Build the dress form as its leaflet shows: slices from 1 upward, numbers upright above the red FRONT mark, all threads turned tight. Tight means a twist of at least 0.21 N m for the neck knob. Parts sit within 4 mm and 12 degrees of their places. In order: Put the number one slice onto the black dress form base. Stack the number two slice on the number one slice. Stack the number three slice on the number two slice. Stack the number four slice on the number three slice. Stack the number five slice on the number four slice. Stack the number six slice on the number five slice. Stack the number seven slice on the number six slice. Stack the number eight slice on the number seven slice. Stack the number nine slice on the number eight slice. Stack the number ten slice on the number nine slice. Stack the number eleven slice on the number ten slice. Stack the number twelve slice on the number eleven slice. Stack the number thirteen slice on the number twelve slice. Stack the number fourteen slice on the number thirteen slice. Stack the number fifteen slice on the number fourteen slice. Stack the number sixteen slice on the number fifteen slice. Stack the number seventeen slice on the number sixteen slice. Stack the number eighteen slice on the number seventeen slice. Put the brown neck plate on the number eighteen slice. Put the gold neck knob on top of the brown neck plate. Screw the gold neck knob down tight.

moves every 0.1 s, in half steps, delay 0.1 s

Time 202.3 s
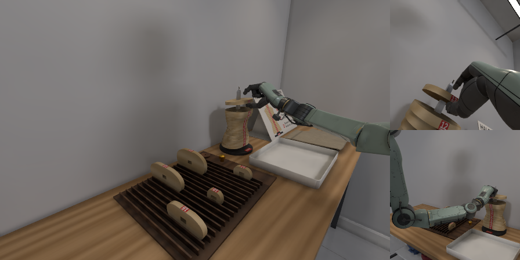C518 R565538467443538573479407532024t519524648i520583650m508552589r487549579e626540334

R496508504485500487500t500504500
R497508506485500490500t500504500
R497508506485500490500t500504501
R496508504485500487500
R496508504485500487500
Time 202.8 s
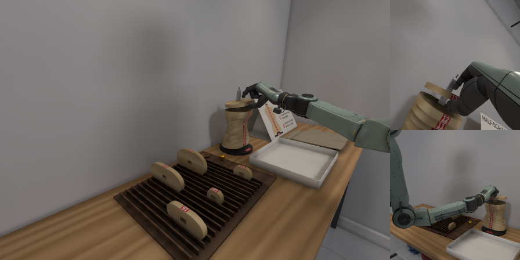C518 R565541468448554566469416545020t519529649i520583650m508552589r487549580e625540336

R496508504483500486500
R499510504483500486500t501501499
R504506499489500491500
R509502492
R510500487
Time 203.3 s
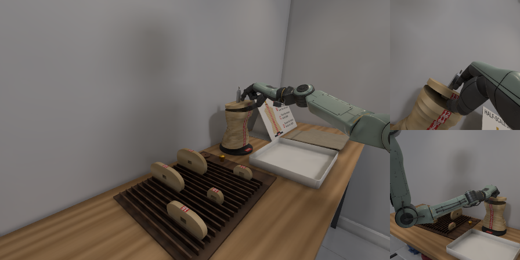C518 R565543468454566559462425554018t520530649i520583650m508552589r487549580e625540338

R509498489t500499500
R510500490
R511502489
R514500483
R516496479
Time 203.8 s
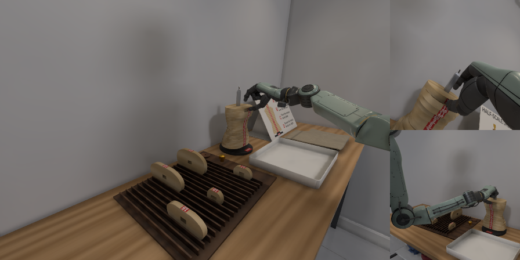C518 R568543465454566560462425553019t519529648i520583650m508552589r487549580e626540334

R511496486
hold
hold
hold
hold
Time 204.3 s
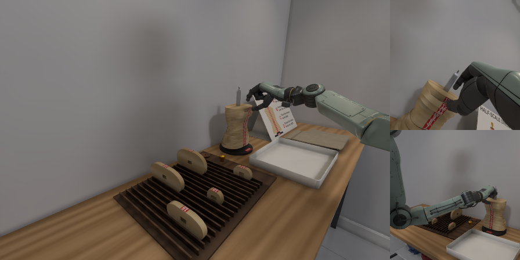C518 R570542462454566560462425553019t519529648i520583650m508552589r487549580e626540331

R496494496499492496500t500501500i500498500
R492488494496482490500t500504500i501495500
R487484493493476487500
R483482491492470486500t500504500
R480478489492468483500t500504499i500495499m500500499r500500499
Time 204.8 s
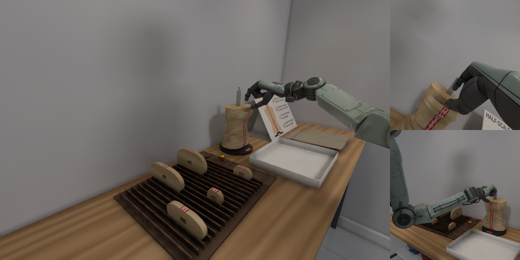C518 R567540460451571550449430550014t520533648i521579650m508552589r487549580e626540336

R477476483493466482500t500499500i500499500m499500500r500499500
R475480480492466483500t500501500i500498500r500499500
R469484480493466484500t500507498i501493498m500500498r500500498
R465488479494466483500t500499500i500501500m500500501r500501500
R459492476496466482500t500498501
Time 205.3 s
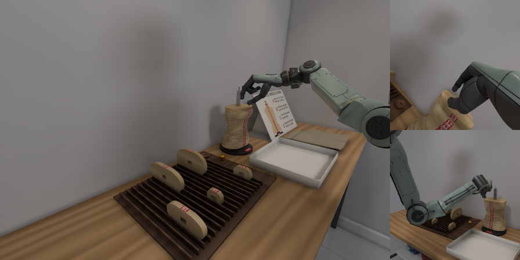C518 R559535454452583529423444531005t520538647i521573649m508552588r487548578e623537354

R454498473496466482500
R451504473497466483500r500500501
R446508471497466483500
R444512468497466483500
R441516468499464484500
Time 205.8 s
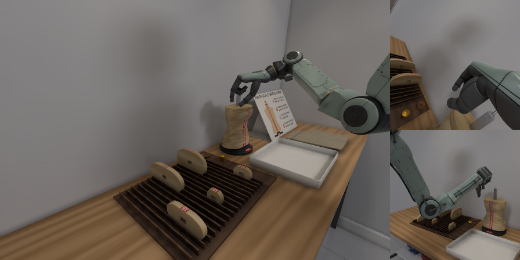C518 R546537445460591512409459505012t520534649i521577650m508552590r487549580e617533366

R439520467499464484500
R437524464500466483500
R435528463500468483500
R435528463502468484500
R437530464502466484500
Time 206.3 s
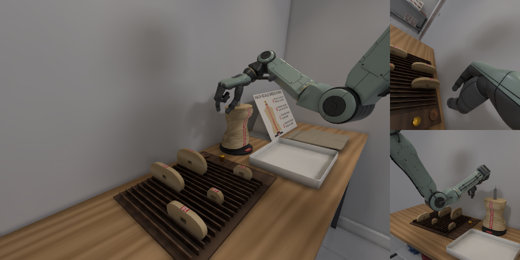C518 R529545435473596502407474474012t520534649i521577650m508552590r487549580e606527374

R437534464502466484500
R437536464503468486500
R438534463502472487500
R442534461502472487500
R448536464504474487500
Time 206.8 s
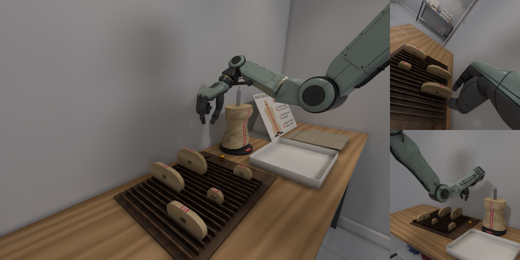C518 R512555425487599497416487447012t520534649i521577650m508552590r487549580e591520379

R451536467504476490500
R455536469503478492500
R458536471503480492500
R465536473503482492500
R470534476504486493500
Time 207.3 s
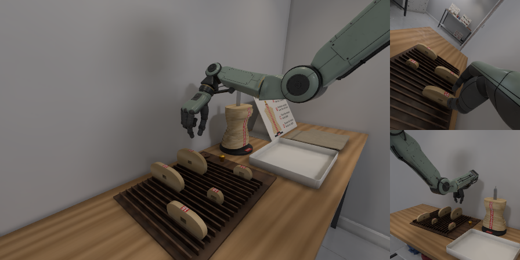C518 R501564417497600498428496431012t520534649i521577650m508552590r487549580e581514380

R477534483504490496500
R485534487503492497500
R492530494
R497526497
R500518500
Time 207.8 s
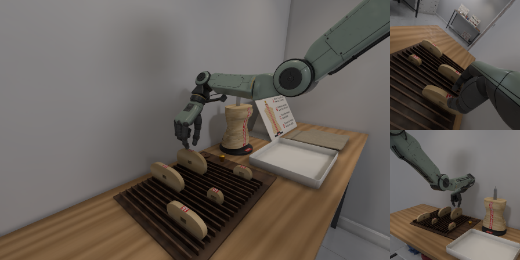C518 R497574413500600500433500426012t520534649i521577650m508552590r487549580e575510380

R500508500
hold
R500500500
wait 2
R500508500
R500518500497500500500
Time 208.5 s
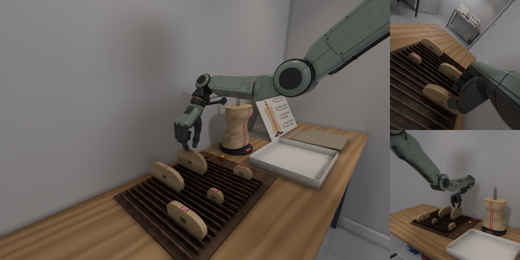C518 R497575413500600500433500426012t520534649i521577650m508552590r487549580e575510380

R500524500
R501524501500500500500
R500518500
R500512500
R500506500
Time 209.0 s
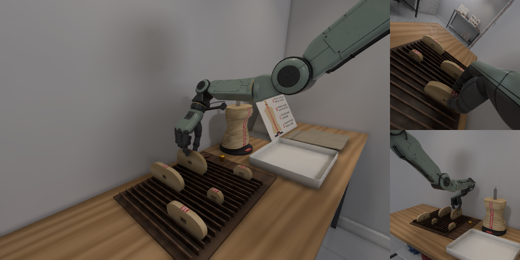C518 R497581413500600499433500426012t520534649i521577650m508552590r487549580e574508381

hold
hold
Rt500504500i500498500
Rt500506500i500496500
hold
